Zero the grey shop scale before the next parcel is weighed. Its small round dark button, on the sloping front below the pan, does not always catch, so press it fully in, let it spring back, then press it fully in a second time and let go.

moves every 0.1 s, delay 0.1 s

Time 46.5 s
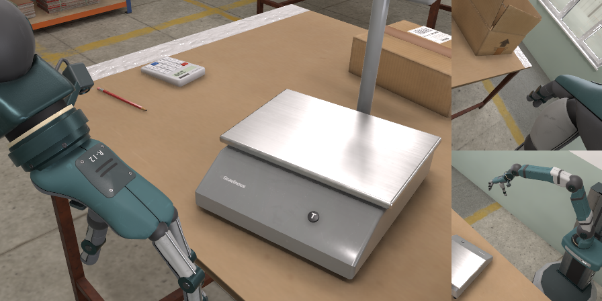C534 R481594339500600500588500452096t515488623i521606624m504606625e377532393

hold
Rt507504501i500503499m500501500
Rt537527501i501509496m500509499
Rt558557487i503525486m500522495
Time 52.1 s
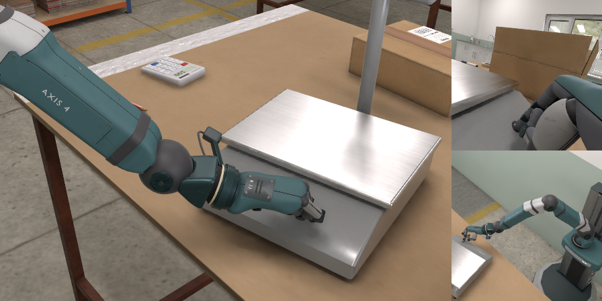C534 R532637409557577530578461452000t521544580i517547624m506544575e410555408

hold
R499500500i500503501
R498498499i500502501
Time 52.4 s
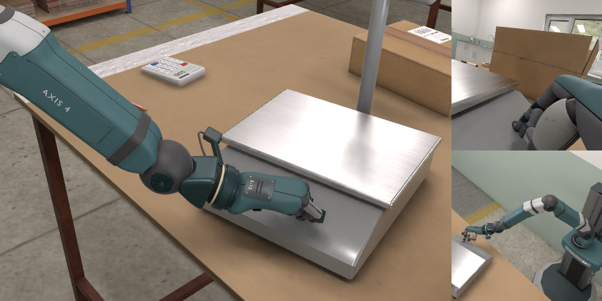C534 R532637409557577530578461452000t521544580i518546624m506544575e410555408

R498495497i499503501
R498493497
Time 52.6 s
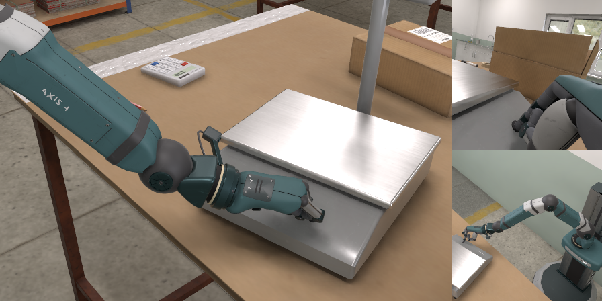C534 R532637409557577530578461452000t521544580i518547624m506544575e410554408

R498494498i500501500
R499497499500500500500
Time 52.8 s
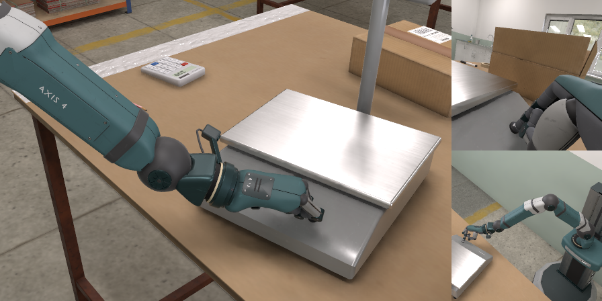C534 R532635408557577529578461452000t521544580i517548625m506544575e409554408

R501502500i500499500
R502505502i500502501
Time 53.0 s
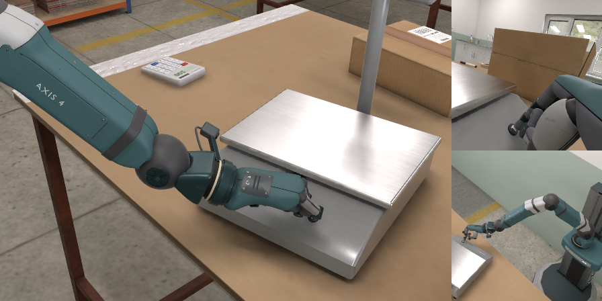C534 R531634408557577529578461452000t521544580i518546624m506544575e409553408

R502507503i500502501
R502506503i500501500
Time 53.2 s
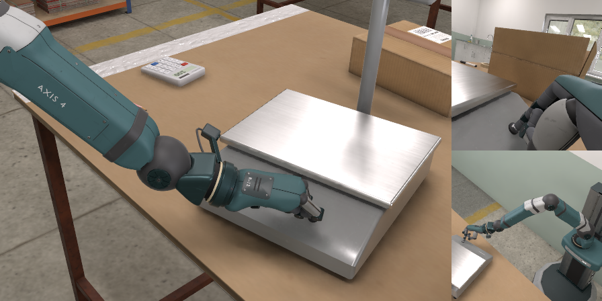C534 R532636408557577529578461452000t521544580i517547624m506544575e409554408

R502505503
R502505503500500500500i499500500
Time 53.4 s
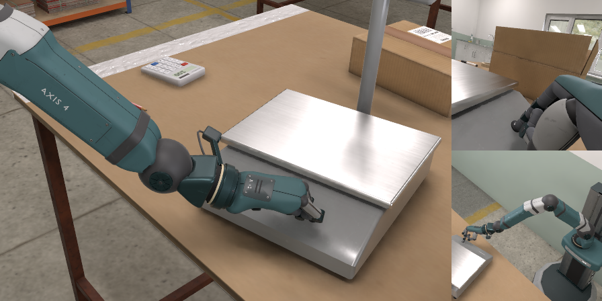C534 R532637409557577530578461452000t521544580i518548625m506544575e410555408

hold
Ri500499500
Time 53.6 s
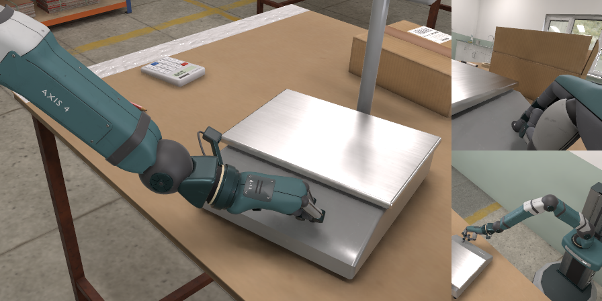C534 R532637409557577530578460452000t521544580i517548624m506544575e410555408

Ri500501500
R501504502
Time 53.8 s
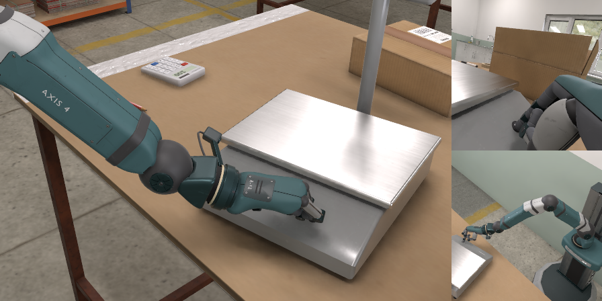C534 R532637409557577530578460452000t521544580i517547624m506544575e410555408

R501503501
R499498499i500501500
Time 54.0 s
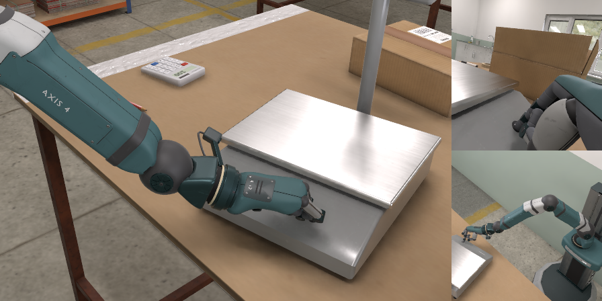C534 R532637409557577530578460452000t521544580i517546624m506544575e410555408

R496490495
R491477489500502500500
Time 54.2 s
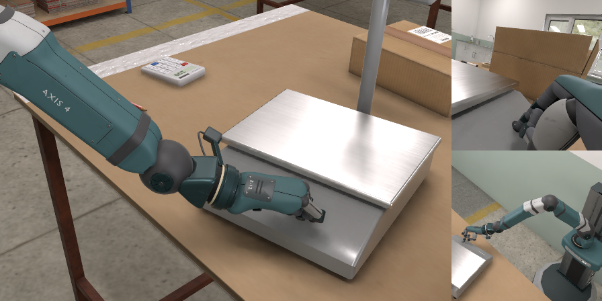C534 R532637409557577530578461452000t521544580i517546624m506544575e410555408

R488466484500503500500i500501500
R485460481500503500500
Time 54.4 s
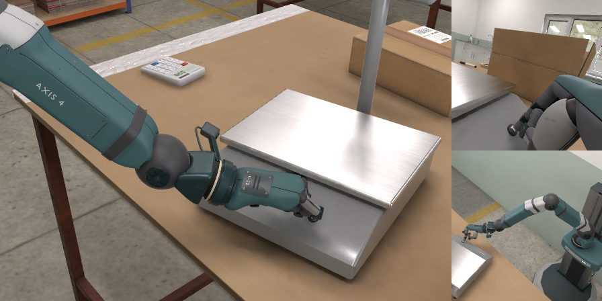C534 R531633407557577529578461451000t521544580i518545624m506544575e407552407

R485456480500503500500i500501500
R485456480500503500500i499503501
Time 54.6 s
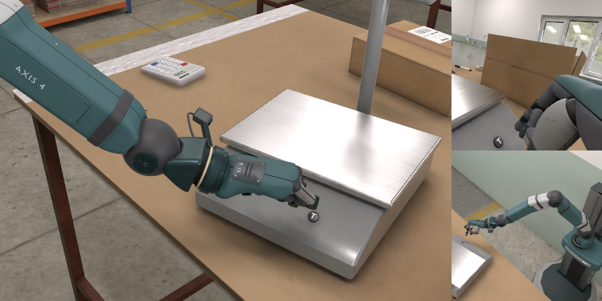C534 R529627404558577528577461450000t521543580i518545623m506544575e402547406

R486460481500503501500
R489470485500502501500i499504501
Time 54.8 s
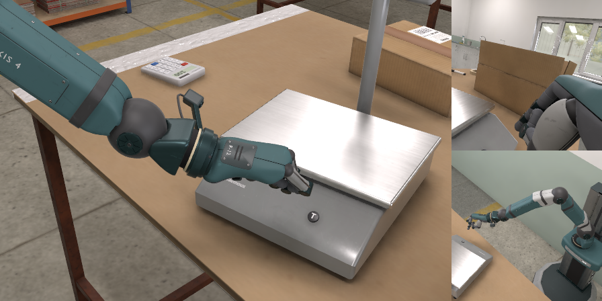C534 R525615399559577526575460448000t521543580i518545623m506544575e397541406

R493480490500502500500i500502501
R496490495500501500500
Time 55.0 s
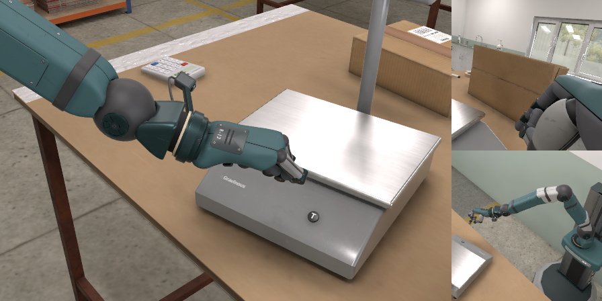C534 R523609396559577525575461446000t521544580i518546624m506544575e392538405

R499496498
hold
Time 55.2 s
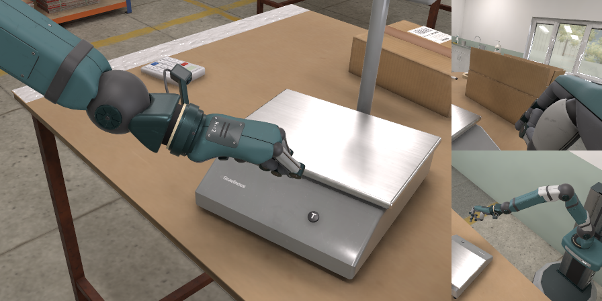C534 R521606394559577525574461445000t521544580i518547624m506544575e391537405

hold
hold
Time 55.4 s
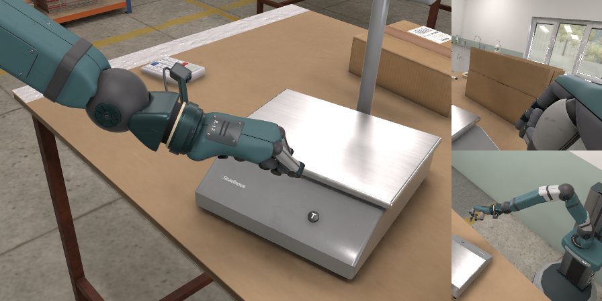C534 R521605394559577525574461445000t521544580i518547624m506544575e391537405

hold
hold
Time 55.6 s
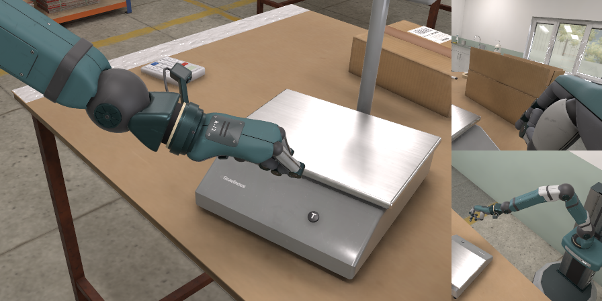C534 R521606394559577525574461445000t521544580i518548624m506544575e391537405

hold
hold
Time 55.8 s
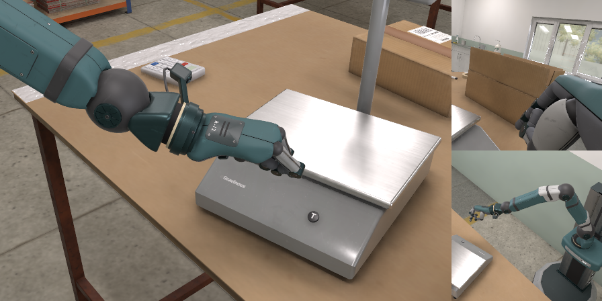C534 R521606394559577525574461445000t521544580i518548624m506544575e391537405

hold
hold
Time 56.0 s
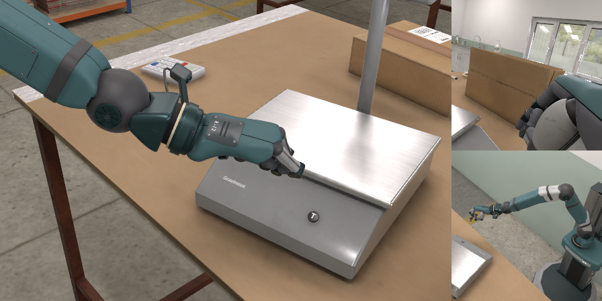C534 R521606394559577525574461445000t521544580i518548624m506544575e391537405

done
